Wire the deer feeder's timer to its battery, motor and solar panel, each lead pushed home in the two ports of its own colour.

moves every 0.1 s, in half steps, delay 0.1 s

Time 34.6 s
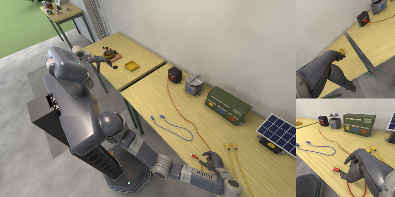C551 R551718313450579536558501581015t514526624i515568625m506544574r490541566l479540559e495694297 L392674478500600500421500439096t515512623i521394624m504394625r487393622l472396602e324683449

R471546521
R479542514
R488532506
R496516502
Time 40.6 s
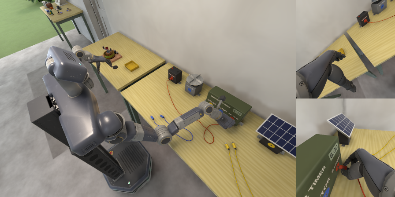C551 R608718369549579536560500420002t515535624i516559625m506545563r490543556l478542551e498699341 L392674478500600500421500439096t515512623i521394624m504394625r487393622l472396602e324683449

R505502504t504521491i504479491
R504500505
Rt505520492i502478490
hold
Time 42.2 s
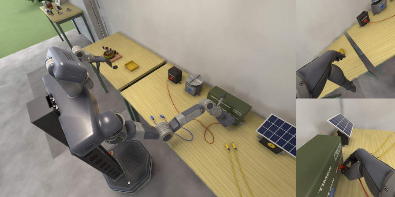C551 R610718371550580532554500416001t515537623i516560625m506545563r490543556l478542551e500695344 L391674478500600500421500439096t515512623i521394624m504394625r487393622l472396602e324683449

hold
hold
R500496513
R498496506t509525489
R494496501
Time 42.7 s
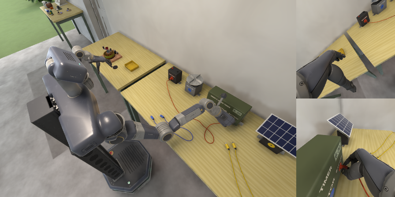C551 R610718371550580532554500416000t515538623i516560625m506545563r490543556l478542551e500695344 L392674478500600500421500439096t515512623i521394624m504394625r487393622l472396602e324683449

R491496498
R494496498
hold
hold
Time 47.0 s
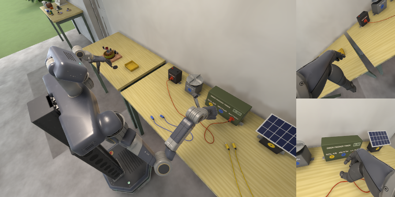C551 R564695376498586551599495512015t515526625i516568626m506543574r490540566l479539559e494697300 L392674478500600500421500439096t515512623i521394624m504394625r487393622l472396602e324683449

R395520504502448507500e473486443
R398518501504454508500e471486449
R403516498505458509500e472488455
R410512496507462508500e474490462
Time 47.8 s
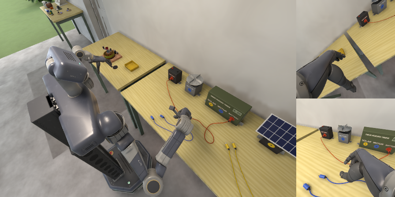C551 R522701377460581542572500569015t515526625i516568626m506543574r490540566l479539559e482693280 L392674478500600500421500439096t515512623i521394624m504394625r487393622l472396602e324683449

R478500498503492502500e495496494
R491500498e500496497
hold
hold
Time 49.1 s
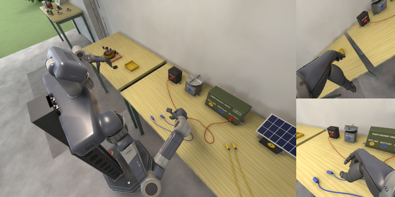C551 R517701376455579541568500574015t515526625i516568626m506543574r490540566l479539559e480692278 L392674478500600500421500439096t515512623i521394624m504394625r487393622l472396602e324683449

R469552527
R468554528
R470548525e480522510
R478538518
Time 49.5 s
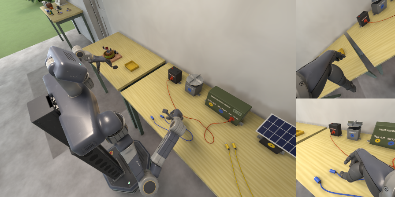C551 R511711382455579541568500574015t515526625i516568626m506543574r490540566l479539559e475699281 L392674478500600500421500439096t515512623i521394624m504394625r487393622l472396602e324683449

R488522509
hold
R498502499
hold
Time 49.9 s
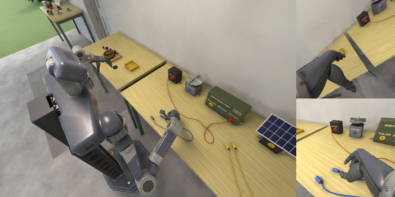C551 R508716385455579541568500574015t515526625i516568626m506543574r490540566l479539559e473701282 L392674478500600500421500439096t515512623i521394624m504394625r487393622l472396602e324683449

hold
R486518512
R472534526502498501500
R468544528
R473546522
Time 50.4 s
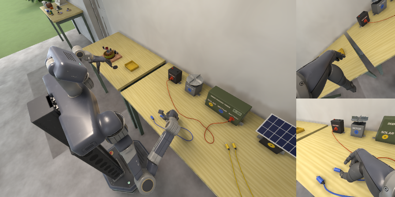C551 R505719387454579542567500574015t515526625i516568626m506543574r490540566l479539559e471703283 L392674478500600500421500439096t515512623i521394624m504394625r487393622l472396602e324683449

R482540514
R489530507
R496518502
hold
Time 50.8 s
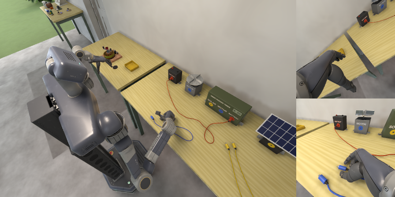C551 R500727391454578542567500574015t515526625i516568626m506543574r490540566l479539559e467707286 L391674478500600500421500439096t515512623i521394624m504394625r487393622l472396602e324683449

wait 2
R499504502t499506500i500495500
hold
R497502500i500494500
Rt499506500i500494500
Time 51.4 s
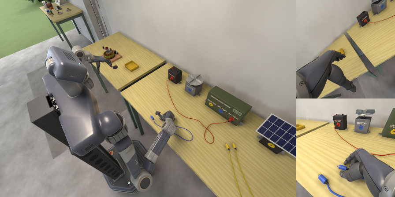C551 R500728391454578542567500574010t516529625i516565626m506543574r490540566l479539559e467707286 L391674478500600500421500439096t515512623i521394624m504394625r487393622l472396602e324683449

Rt499506500i500494500
Rt499506500i501494500
Rt499503499i500497499
R500504500t499510497i501491497m500500499r500500499l500500499
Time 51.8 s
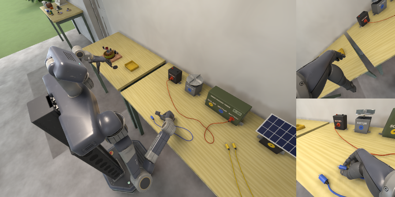C551 R500728391454578542567500574004t516533626i516560626m506543574r490540566l479539559e466707286 L391674478500600500421500439096t515512623i521394624m504394625r487393622l472396602e324683449

Rt500517494i502485494m500500497r500500497l500500497
Rt500519493i503483494
R500500500t501520492i504482493m500500497r500500497
R503484502500502500500i503482493m500500497r500500497l501501498
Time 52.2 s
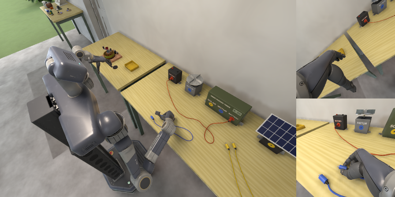C551 R500728391454578542567500574002t516534625i516559626m506543572r490540564l479539557e466707286 L391674478500600500421500439096t515512623i521394624m504394625r487393622l472396602e324683449

R508466506500506500500t501516494i502484494m500500497r500500497l501501498e523490500
R515456514500520500500t502510497i500489496m500500497r500500497l501501498
R521454522501534498500t502508498i501491497m500500497r500500497l500500498
R529464531498546499500m500500497l500500498
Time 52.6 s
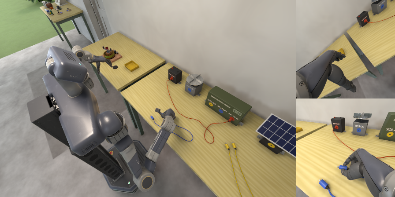C551 R502722393457579544572500569002t515535624i516559626m506544568r490540560l479540555e470706286 L392674478500600500421500439096t515512623i521394624m504394625r487393622l472396602e324683449

R539478538500552500500m500500497r500501498l500500498
R544490544500554500500t501511497m500500497l500501498
R546498546500556500500t502513496i502489496m500501498r499501498
R546504546500556500500t502515495i502487495m500501498r499501499
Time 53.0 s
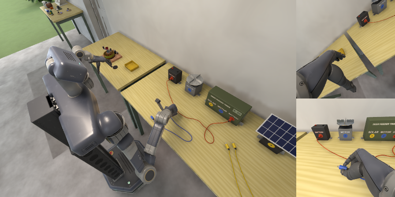C551 R511716402476579556592500538002t516534625i516559626m507544565r491541558l479540552e472712297 L391674478500600500421500439096t515512623i521394624m504394625r487393622l472396602e324683449

R546506546498556499500t502516495i502485495r499501499l500501499e533508574
R546506546498556499500t502518494i503484494r500501499e548494575
R547504547501556498500t502520493i503482493r500501499e556484581
R546504548501556498500r500502499
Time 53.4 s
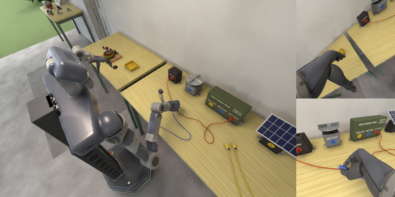C551 R522716412501579561600500497002t516535625i516559626m507545563r490542556l478542551e479714314 L391674478500600500421500439096t515512623i521394624m504394625r487393622l472396602e324683449

R545502550498556499500t502516494i502484494
R545502550500554500500t502518493i503483493
R545504550500554500500t502519493i503482493
R545506550500554500500e528446608
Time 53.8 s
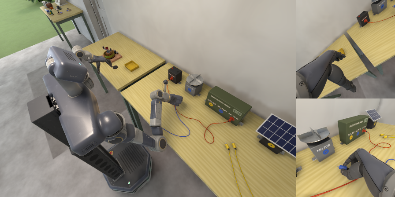C551 R534717423526580555590500457002t516535624i516559625m507545563r490543556l478542551e490707335 L392674478500600500421500439096t515512623i521394624m504394625r487393622l472396602e324683449

R543504549501552498500t503517494i503484494
R540506544500544500500t502515495i502486495
R535508537500534500500t503517494i503484494
R529508528500520500500t502519493i503482493
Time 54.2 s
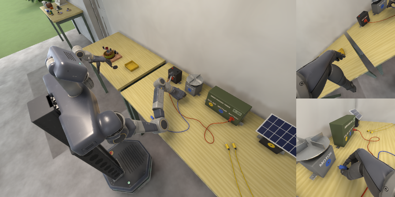C551 R544718433545580541567500426002t516535624i516559625m507545563r490543556l478542551e493696358 L392674478500600500421500439096t515512623i521394624m504394625r487393622l472396602e324683449

R522506517500508500500
R512504507t502516494i502485494
Rt502511497i502490497
Rt501509498i501492498
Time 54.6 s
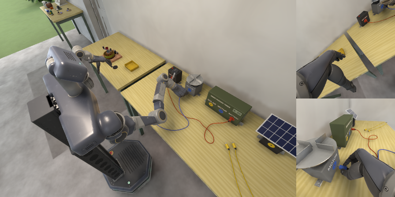C551 R549718438549580536560500420002t516535624i516559625m507545563r490543556l478542551e492690367 L392674478500600500421500439096t515512623i521394624m504394625r487393622l472396602e324683449

R500502497
Ri501491497
hold
hold
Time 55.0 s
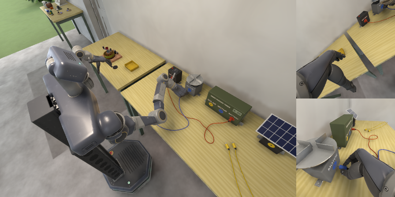C551 R550719438549580536560500420003t516534625i516559626m507545563r490543556l478542551e492690367 L391674478500600500421500439096t515512623i521394624m504394625r487393622l472396602e324683449

hold
hold
R500500497
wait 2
R509500502t502510497
R515498507500498500500t502511496i502490496
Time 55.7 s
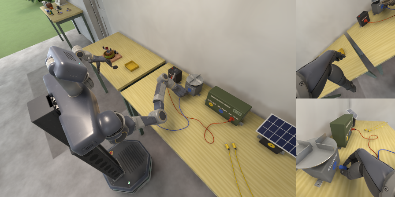C551 R550719438549580536560500420003t516534625i516559626m507545563r490543556l478542551e492690367 L392674478500600500421500439096t515512623i521394624m504394625r487393622l472396602e324683449

R515498509
R511500509
hold
Rt503513496i502487496
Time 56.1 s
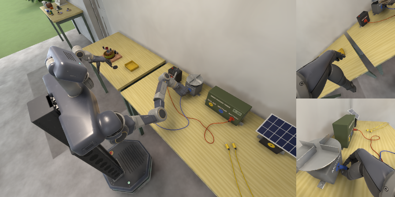C551 R552718440548580536561500420002t515535624i516559625m507545563r490543556l478542551e492688369 L391674478500600500421500439096t515512623i521394624m504394625r487393622l472396602e324683449

Rt503515495i502485495
Rt504517494i503483494
Rt504521492i503480492
R503500502t504523491i504478491
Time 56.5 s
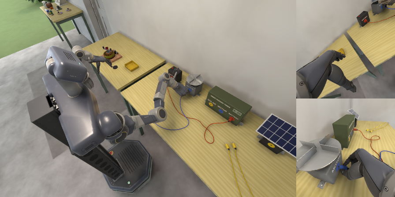C551 R552718440548580536561500420002t515535624i516559625m507545563r490543556l478542551e492688369 L391674478500600500421500439096t515512623i521394624m504394625r487393622l472396602e324683449

R505500504
Rt505522492
hold
hold
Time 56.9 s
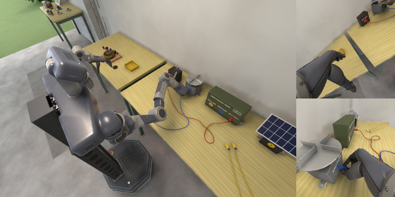C551 R553718440548580536561500420001t515536624i516559625m507545563r490543556l478542551e492687369 L391674478500600500421500439096t515512623i521394624m504394625r487393622l472396602e324683449

R501502498
R496502495
R493502492
R490502490t504519493i503481493
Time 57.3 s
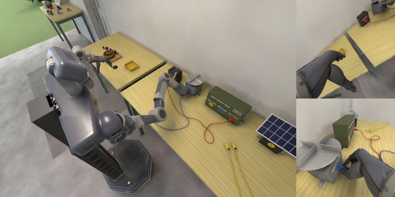C551 R552718440548580537561500421001t516535624i516559625m507545563r490543556l478542551e492688369 L392674478500600500421500439096t515512623i521394624m504394625r487393622l472396602e324683449

R490500490t503512496i502488496
R491500493t502510497i502490497
R494500495t501510497
Rt500510497
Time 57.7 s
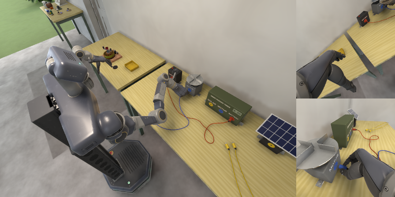C551 R550718439548580537561500421002t518535624i516559626m507545563r490543556l478542551e492690367 L391674478500600500421500439096t515512623i521394624m504394625r487393622l472396602e324683449

Ri501489496
R500502497
hold
hold
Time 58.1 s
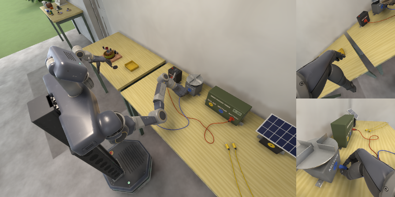C551 R550718438548580537561500421002t518535625i516559625m507545563r490543556l478542551e492690367 L392674478500600500421500439096t515512623i521394624m504394625r487393622l472396602e324683449

R500502497500498500500
R500502497502494501500
hold
hold
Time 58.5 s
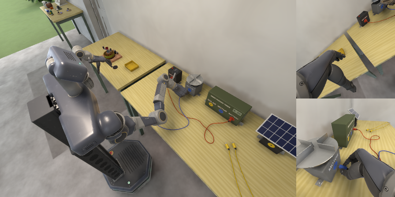C551 R550718438547580538563500422002t518535625i516559625m507545563r490543556l478542551e492690366 L392674478500600500421500439096t515512623i521394624m504394625r487393622l472396602e324683449

hold
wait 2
R504500501497496500500
R511500506497490500500
R512502507
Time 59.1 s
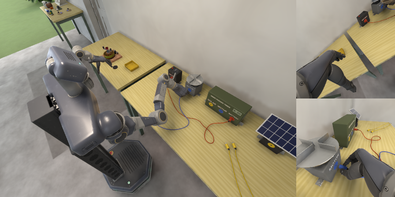C551 R551718439546580538565500424002t518535625i516559625m507545563r490543556l478542551e492690366 L391674478500600500421500439096t515512623i521394624m504394625r487393622l472396602e324683449

R511502506t499510497
hold
Rt501513496i502487496
R502502501t502515495i503484495
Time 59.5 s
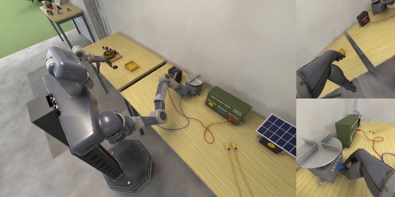C551 R553718440545580539566499425002t516535624i516559625m507545563r490543556l478542551e493689366 L391674478500600500421500439096t515512623i521394624m504394625r487393622l472396602e324683449

Rt502517494i503482493
Rt503519493i504480492
Rt503521492i504478491
R503500502t503523491i504478490
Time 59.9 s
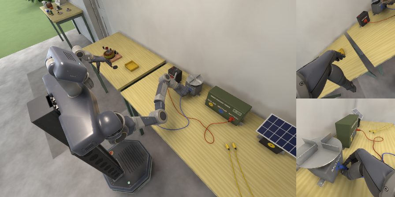C551 R553719440545580539566499425002t516535624i517559626m507545563r490543556l478542551e493689366 L391674478500600500421500439096t515512623i521394624m504394625r487393622l472396602e324683449

R504500505i502477490
hold
hold
R505502509500502500500t506525489i505475488
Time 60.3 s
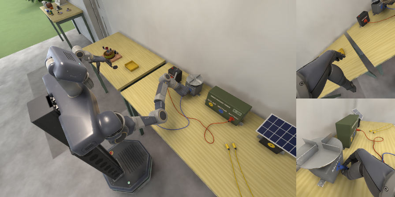C551 R553718440545580539566499425001t514535624i516559625m507545563r490543556l478542551e493689366 L391674478500600500421500439096t515512623i521394624m504394625r487393622l472396602e324683449

R508502516500504500500t507528488i506472487
R510500520503506500500i506472486
R510500523503506500500
Rt505528487
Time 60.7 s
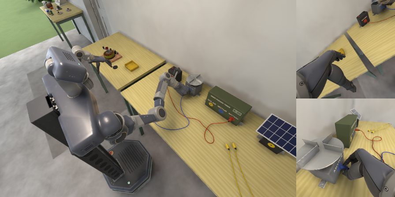C551 R554718441546581536562499422000t513537624i516559625m507545563r490543556l478542551e492686370 L391674477500600500421500439096t515512623i521394624m504394625r487393622l472396602e324683449

hold
hold
hold
R502502507
R499502502
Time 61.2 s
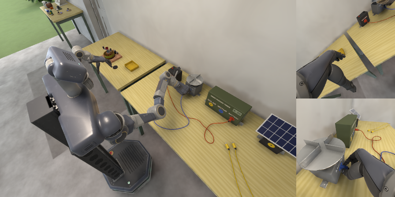C551 R554718442547581536561500421000t514537624i515560625m507545563r490543556l478542551e491685372 L391674478500600500421500439096t515512623i521394624m504394625r487393622l472396602e324683449

R497502498
R495504494t503527488i506470486
hold
hold
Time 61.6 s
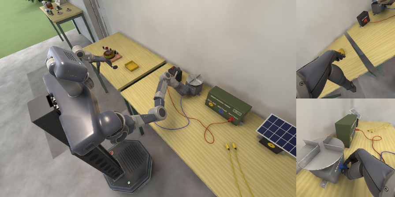C551 R554718442547580537562500422000t515537624i516560625m507545563r490543556l478542551e492687370 L392674478500600500421500439096t515512623i521394624m504394625r487393622l472396602e324683449

R497502500t501521492i504477491
Rt500508498i501492498
Rt500499500i499501500
Rt499498500i497502500
R500502500t500497499i499503499
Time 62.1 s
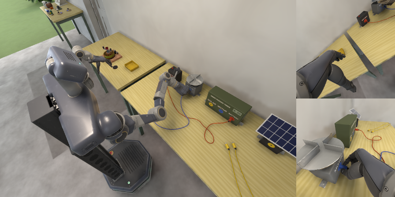C551 R554718442547580537562500422002t516536624i516561626m507545563r490543556l478542551e492687370 L391674478500600500421500439096t515512623i521394624m504394625r487393622l472396602e324683449

Rt500496499i500503499
Rt500492500i500507499m500499505r500498504l500498504
Rm500499504r500499503l500499503
Ri500503500m500499509r500498507l501498506
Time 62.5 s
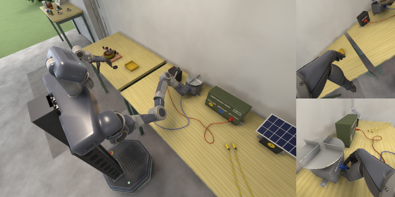C551 R553718442547580537562500422009t515531624i516566625m507544564r490543556l478541551e492687370 L391674478500600500421500439096t515512623i521394624m504394625r487393622l472396602e324683449

R495494494i500499500r500499504l500500503e508498493
R482478484m500500506r500500504l500500503e512502484
R468462473t500499500r500500502l500500502
R451458465r500500502
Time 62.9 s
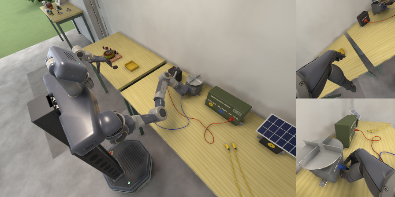C551 R552716441547580537562500422014t515526624i516568625m507543572r490541563l478540557e493687368 L392674478500600500421500439096t515512623i521394624m504394625r487393622l472396602e324683449

R439462458
R432470454m500500501r500500502l501500501
R434478458r500499501
R447486467r500499501
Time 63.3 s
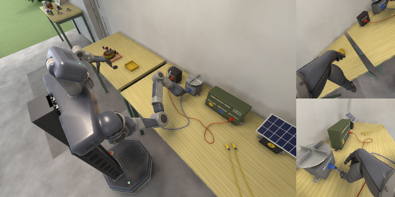C551 R539708432546580537563500422015t515526624i516568625m507543574r490541565l478540558e493693362 L391674478500600500421500439096t515512623i521394624m504394625r487393622l472396602e324683449

R461492475l500499501e499508489
R465492486500498500500e474526500
R465492483500500500500e428556515
R463494476e414560516
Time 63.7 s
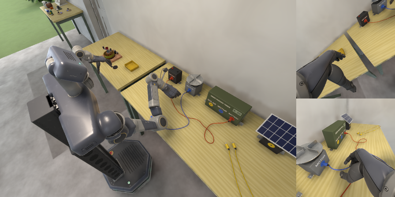C551 R529705427546580538563500422015t515526624i516568625m507543574r490540566l479539559e490697360 L392674478500600500421500439096t515512623i521394624m504394625r487393622l472396602e324683449

R467496474e429544510
R482500484e461522505
R495502494e488506503
Re499498502
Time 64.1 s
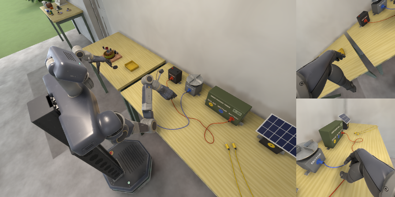C551 R523703423546580537563500422015t515526624i516568625m507543574r490540566l479539560e476707362 L391674478500600500421500439096t515512623i521394624m504394625r487393622l472396602e324683449

hold
B500499500
B502493500
B504481500
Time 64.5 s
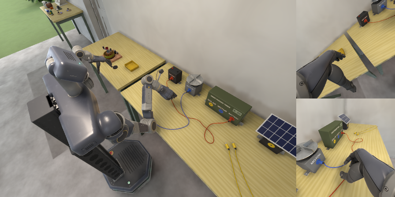C551 R523703423547580537562500422015t515526624i516568625m507543574r490540566l479539560e475707362 L392674478500600500421500439096t515512623i521394624m504394625r487393622l472396602e324683449

B506468501
B508457501
B511449501
B512443501
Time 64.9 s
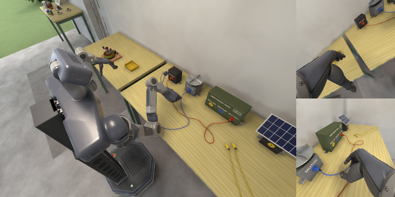C551 R533703415547580537562500422015t515526624i516568625m507543574r490540566l479539560e485707353 L401674470500600500421500439096t515512623i521394624m504394625r487393622l472396602e333683440

B512440501
B512440501
B512442501
B511447501
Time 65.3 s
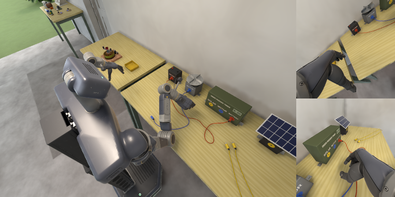C551 R553704398546580537563500422015t515526624i516568625m507543574r490540566l479539560e505707336 L421674452500600500421500438096t515512623i521394624m504394625r487393622l472396602e353683422

B509455501
R497500500 B507464501
B505475500
B502487500
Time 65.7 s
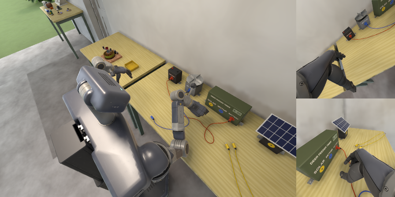C551 R569704384546580538563500422015t515526624i516568625m507543574r490540566l479539560e521707323 L437674438500600500421500438096t515512623i521394624m504394625r487393622l472396602e369683409

hold
hold
hold
hold
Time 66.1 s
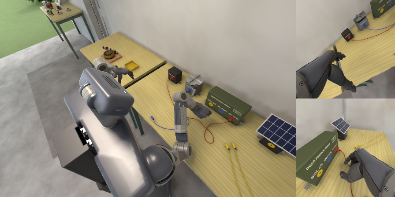C551 R571703382546580538563500422015t515526624i516568625m507543574r490540566l479539560e524707321 L439674436500600500421500438096t515512623i521394624m504394625r487393622l472396602e371683406

hold
hold
hold
hold
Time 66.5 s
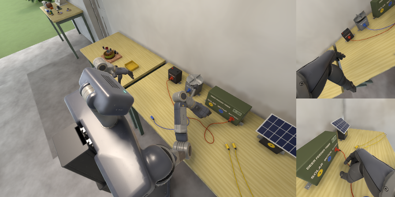C551 R571703382546580537563500422015t515526624i516568625m507543574r490540566l479539560e524707321 L439674436500600500421500438096t515512623i521394624m504394625r487393622l472396602e371683406

R498500499
R496494502501496498500
R491486508505490497500e509498495
R483476515508482493500e517496491
